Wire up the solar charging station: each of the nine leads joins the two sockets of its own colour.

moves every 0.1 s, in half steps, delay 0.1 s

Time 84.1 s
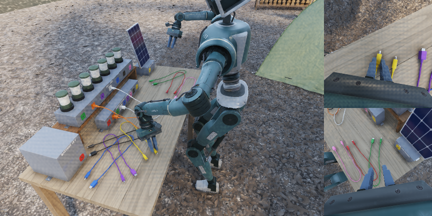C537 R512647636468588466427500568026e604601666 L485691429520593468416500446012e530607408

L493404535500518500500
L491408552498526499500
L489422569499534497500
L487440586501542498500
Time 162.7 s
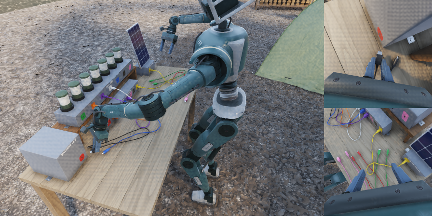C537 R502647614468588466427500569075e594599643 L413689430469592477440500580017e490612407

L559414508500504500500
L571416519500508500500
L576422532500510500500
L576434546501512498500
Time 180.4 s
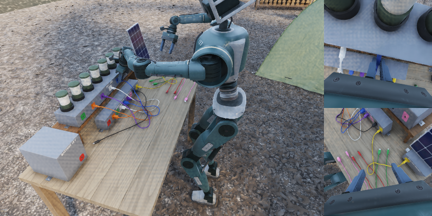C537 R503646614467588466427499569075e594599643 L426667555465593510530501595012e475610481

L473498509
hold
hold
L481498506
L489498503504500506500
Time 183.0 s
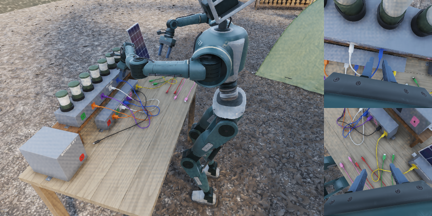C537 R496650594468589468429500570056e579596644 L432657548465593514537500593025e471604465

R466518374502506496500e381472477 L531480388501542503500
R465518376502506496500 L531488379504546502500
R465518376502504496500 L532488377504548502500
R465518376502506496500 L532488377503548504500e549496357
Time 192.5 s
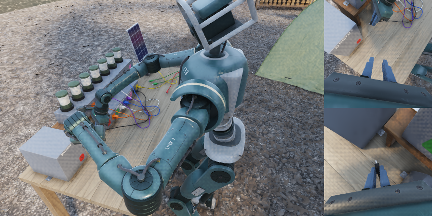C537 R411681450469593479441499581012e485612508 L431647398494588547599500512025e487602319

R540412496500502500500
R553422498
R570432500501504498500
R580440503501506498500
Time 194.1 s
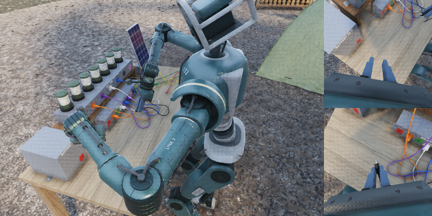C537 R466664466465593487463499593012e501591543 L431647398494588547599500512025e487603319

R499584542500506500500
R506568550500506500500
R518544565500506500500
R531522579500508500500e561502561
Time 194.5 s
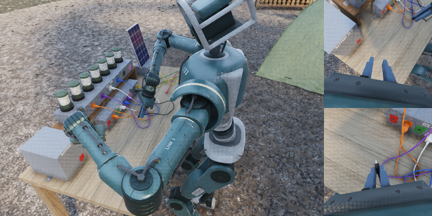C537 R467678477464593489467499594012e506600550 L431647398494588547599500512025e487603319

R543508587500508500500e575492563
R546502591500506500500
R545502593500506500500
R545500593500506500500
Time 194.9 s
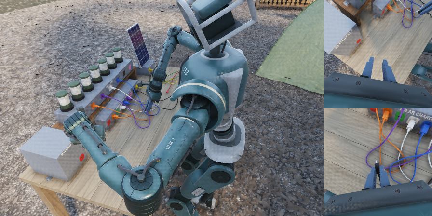C537 R476679496464593490472499596012e525599564 L431647398494588547599500512025e487603319

R546500591500506500500
R546500591500506500500
R545500593500508500500e634514528
R545500593500508500500e638522517
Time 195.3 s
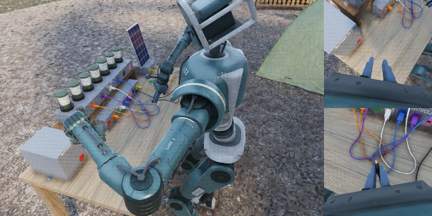C537 R486679515463593491476500597012e551600573 L431647398494588547599500512025e487602319

R545500593501506498500e636520502
R545500593503506499500
R545500595502508501500
R544500594500508500500
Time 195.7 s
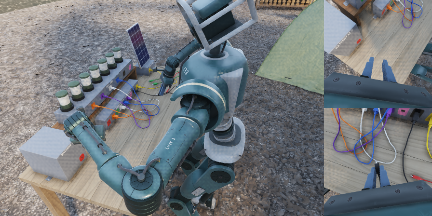C537 R495679534463593494481499598012e578604572 L431647398494588547599500512025e487602319

R539496590500508500500
R529490584502508501500
R504474572502514501500
R474462559501518498500
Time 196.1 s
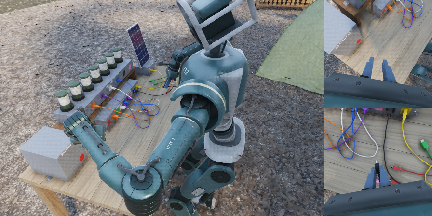C537 R501677552462592496488499599012e593605567 L432647398494588547599500512025e487602319

R438456547501524498500
R415456539500528500500
R400462536500528500500
R394468536500526500500e392476521
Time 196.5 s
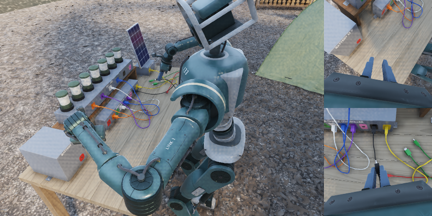C537 R486668561463593503507499600012e578602571 L431647398494588547599500512025e487602319

R390472535500524500500e390472513
R391474536500522500500e393472506
R393478537502518501500e394478497
R396484536502514501500e399484491
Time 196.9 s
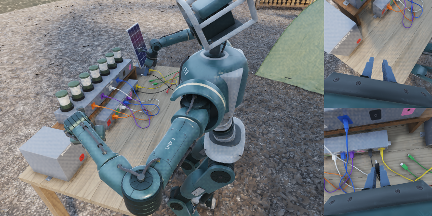C537 R463663569464593509522499597012e555597573 L431647398494588547599501512025e487602319

R408500534501512503500e412490487
R426516530499510502500
R448528523500508500500
R467530517500508500500
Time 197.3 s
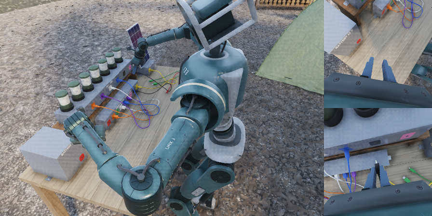C537 R447665575465593511530500595012e539596570 L431647398494588547599501512025e487602319

R478520511
R482510509
R487502504
R492502503
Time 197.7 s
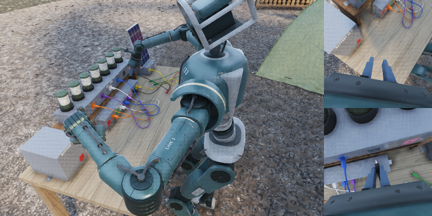C537 R443668576465593512532500595012e535598569 L431647398494588547599500512025e487602319

R496500503
hold
hold
hold
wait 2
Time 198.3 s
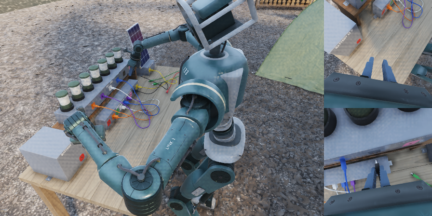C537 R442668577465593512532499595012e534598568 L431647398494588547599500512025e487602319

R498498499
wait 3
R495500502
R488500505502500501500
R480500508
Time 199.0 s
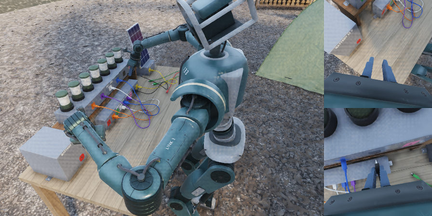C537 R441668577465593512532499595012e533598568 L431647398494588547599500512025e487602319

R475498510
R475498510
R476500508
R475500510501500503500
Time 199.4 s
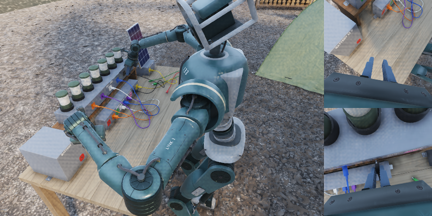C537 R437667579465593513532499595012e528599566 L431647398494588547599500512025e487602319

R469500509502500505500
R468500510
R470500510504500506500
R470498510
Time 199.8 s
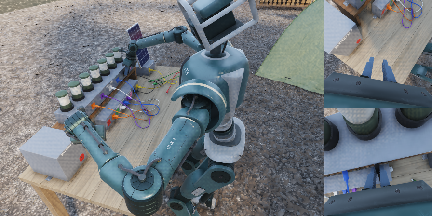C537 R435668580466593513532499595012e526600565 L432646398494588547599501512025e487602319

hold
hold
R481498506
R489498503501502507500
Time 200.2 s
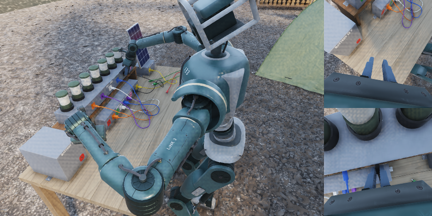C537 R435668580466593513532498595012e526600565 L432646398494588547599501512025e487602319

R496500500500500504500
R504500497501500503500e509494505
Re505492503
hold
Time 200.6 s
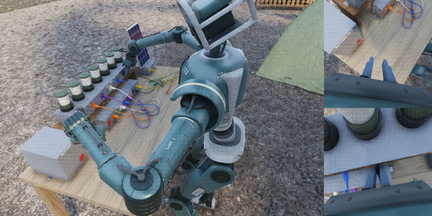C537 R435668580465593514532498595012e527599565 L431647398494588547599500512025e487602319

hold
R496500498
R491500500
R494500499
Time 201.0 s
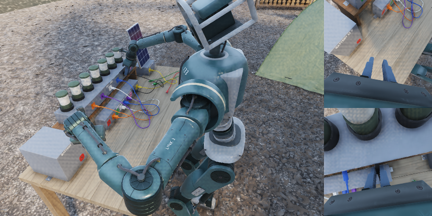C537 R435668580465593514532498595012e526599565 L432646398494588547599501512025e487602319

R498500499500500500513
hold
hold
R503500499
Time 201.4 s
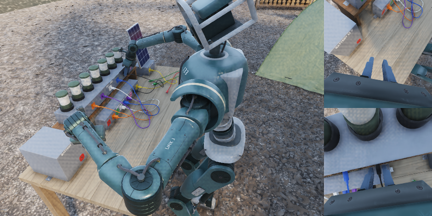C537 R434668579465593514532498595025e526599565 L431647398494588547599500512025e487602319

hold
hold
hold
R503494499
R510484498
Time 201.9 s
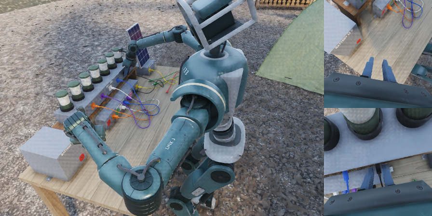C537 R435668579465593514532498595025e527599565 L431647398494588547599500512025e487602319

R521468495500498500500
R535458493500496500509
R557460493499492502500
R580472498500486500500
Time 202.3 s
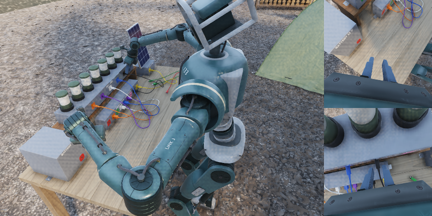C537 R440661578465593513530498595030e536596569 L431647398494588547599500512025e487602319

R599490504498478499500e603498526
R608502508498470499500
R613512517497464501500
R609514529499456502500
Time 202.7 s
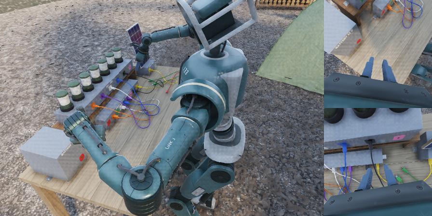C537 R461659579463593506513499599034e558597573 L431647398494588547599500512025e487602319

R593522543500452500500
R571534554500450500500
R543552556498454499500
R525570549498460499500
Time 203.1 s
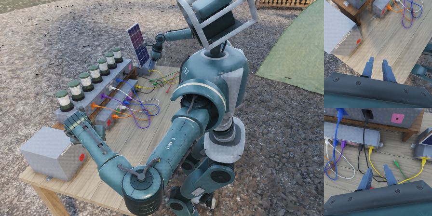C537 R479665588462592493480500598034e570601573 L431647398494588547599500512025e487602319

R515580532500472500500
R513582518502482501500
R511572510502490501500
R508558506503494499500e481506502
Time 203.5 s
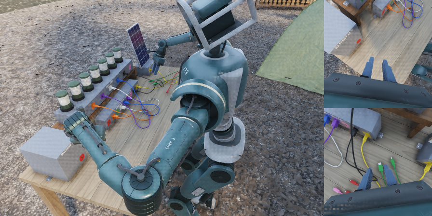C537 R482681594465592485462500593034e565604573 L431647398494588547599500512025e487602319

R505538503501496498500
R502518501
R502508501
hold
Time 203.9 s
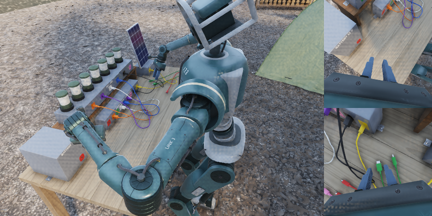C537 R483688595466593485460500592034e563605573 L431647398494588547599500512025e487602319

hold
hold
R500508500500500500493
R502520501
R502538501503502499500
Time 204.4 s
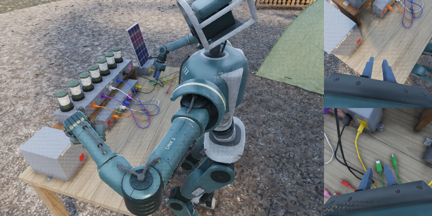C537 R483690595466593485460500592027e562605573 L431647398494588547599500512025e487602319

R502550501503504499500
R500550500
R499540502
R499526502
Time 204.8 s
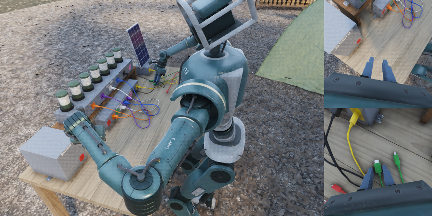C537 R483699595466593486462499592027e558609573 L431647398494588547599500512025e487602319

R500514500
R500510500
R500510500501500498473
hold
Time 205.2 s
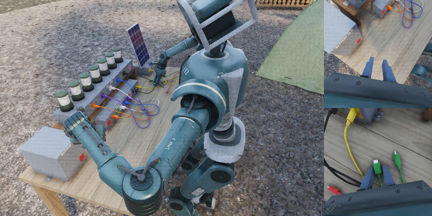C537 R483700595466593486462499592023e558609573 L432647398494588547599501512025e487602319

R500510500500500500500
hold
R499510502
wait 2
R499504502
R500496500
